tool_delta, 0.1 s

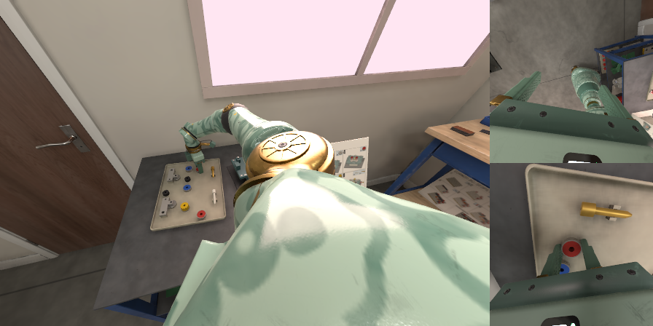R -230 578 593, 0 100 0, 51 0 -86, 36. L -496 173 -293, -1 100 0, 27 0 96, 110. Base. Head -74 42. Camera 597, 0 67 74, 100 0 0

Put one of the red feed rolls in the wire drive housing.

R501500477500500500490 L500500500 B500500500
